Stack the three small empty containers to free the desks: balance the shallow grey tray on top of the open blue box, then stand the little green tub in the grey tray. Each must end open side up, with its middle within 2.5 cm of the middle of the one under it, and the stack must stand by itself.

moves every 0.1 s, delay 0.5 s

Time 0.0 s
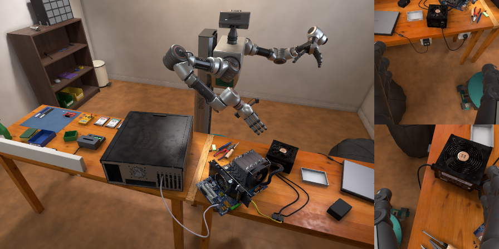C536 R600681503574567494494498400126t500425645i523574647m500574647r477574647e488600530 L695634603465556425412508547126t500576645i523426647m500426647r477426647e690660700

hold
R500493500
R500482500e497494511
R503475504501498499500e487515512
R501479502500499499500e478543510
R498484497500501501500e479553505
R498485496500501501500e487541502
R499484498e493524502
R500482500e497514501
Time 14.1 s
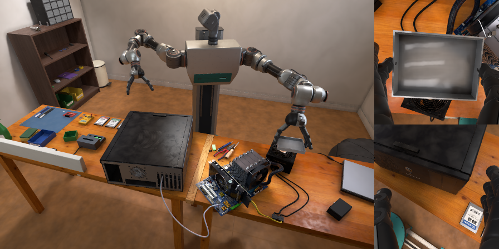C536 R427663567520567428404498472126t500425645i523574647m500574647r477574647e416620692 L622676455489591459403500526115t500568645i523418644m500435647r477418644e657647553

B487434451
B489431450
B493429449
L500499500 B495428448
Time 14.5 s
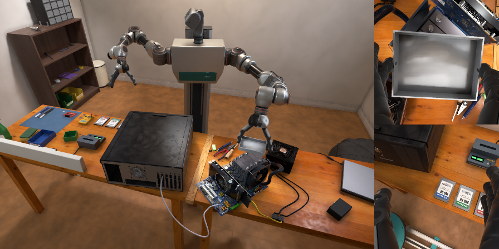C536 R395663588510567426401498484126t500425645i523574647m500574647r477574647e400620714 L575676453484591461407500538115t500568645i523418644m500435647r477418644e622647547

B497427448
B501426448
B504427448
B506428448
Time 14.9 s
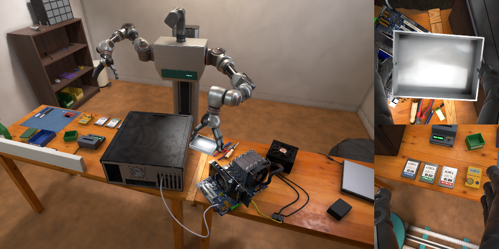C536 R359663615499566425400498499126t500425645i523574647m500574647r477574647e382620739 L517676456478591464414500551115t500568645i523418644m500435647r477418644e577647540

B509429449
B512431450
B514434451
B515438452
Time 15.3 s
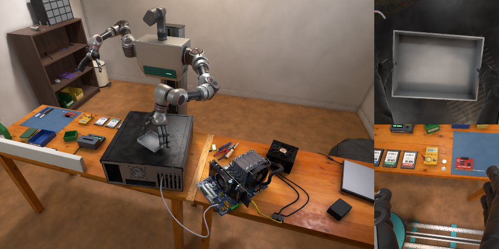C536 R322663646488566426401498515126t500425645i523574647m500574647r477574647e365620764 L453675463473591468423500564115t500568645i523418644m500435647r477418644e526647537

B517441454
B519445457
B519449459
B518453462
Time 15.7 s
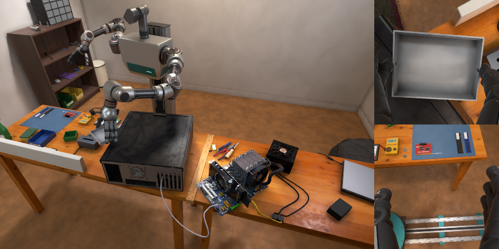C536 R290663677476566429405498530126t500425645i523574647m500574647r477574647e351620787 L391675475468591472434500575115t500568645i523418644m500435647r477418644e475647537

B519457464
B519462467
B517467470
B515471474
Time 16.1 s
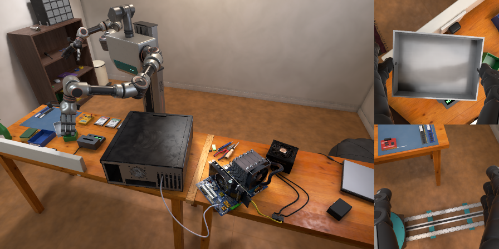C536 R265663704467566433410498543126t500425645i523574647m500574647r477574647e341620804 L336675490465591477446500584115t500568645i523418644m500435647r477418644e428647540

B514475478
B512480481
B510484484
B508488488
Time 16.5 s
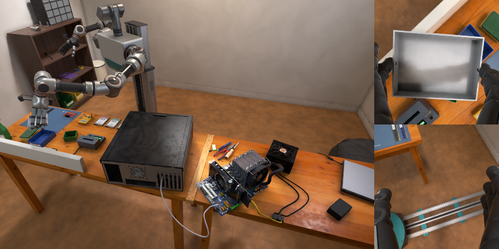C536 R248663725459566437415498553126t500425645i523574647m500574647r477574647e334620816 L295675505462591481455500589115t500568645i523418644m500435647r477418644e392647544

B505492493
B502496496
hold
hold
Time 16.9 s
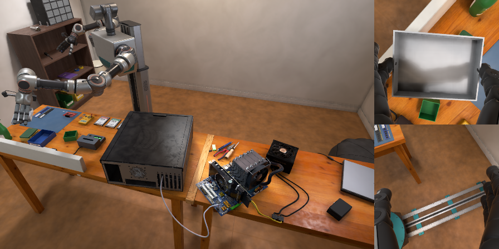C536 R238663738455566440419498559126t500425645i523574647m500574647r477574647e331620823 L270675515461591484462500592115t500568645i523418644m500435647r477418644e369647547

hold
hold
hold
hold
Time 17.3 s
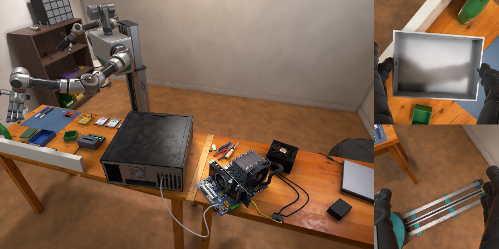C536 R235663743454567442421498561126t500425645i523574647m500574647r477574647e330620825 L261676519461591485464500593115t500568645i523418644m500435647r477418644e361647548

hold
L501502500
L504510502500498500500
L509520505500496500500
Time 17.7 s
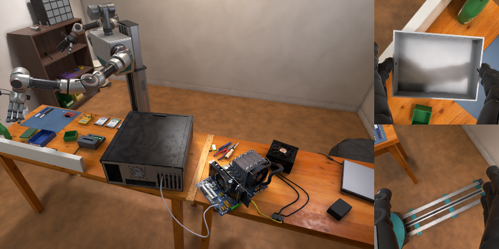C536 R235663743453567442421498561126t500425645i523574647m500574647r477574647e330620825 L261676519460591485464500593115t500568645i523418644m500435647r477418644e361647548

L513530506500495500500
L517538507501494500500
L518542509501493500500
L518543509500493500500
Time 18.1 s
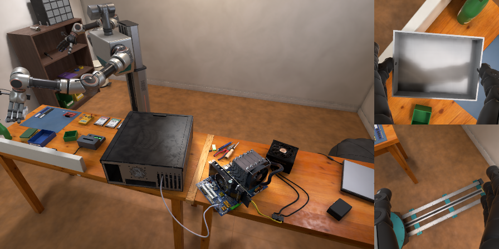C536 R235663743453567442421498561126t500425645i523574647m500574647r477574647e330620825 L261676519460591485464500593115t500568645i523418644m500435647r477418644e361647548

L516540508500494500500
L514537507501495500500
L508533505501497500500
L504529501
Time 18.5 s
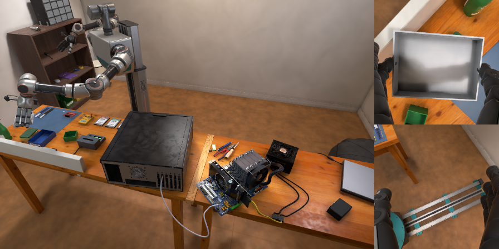C536 R235663743453566442421498561126t500425645i523574647m500574647r477574647e330620825 L266688522462591482457500590115t500568645i523418644m500435647r477418644e368654547

L501523500
L500516500
L500512501
L500509501
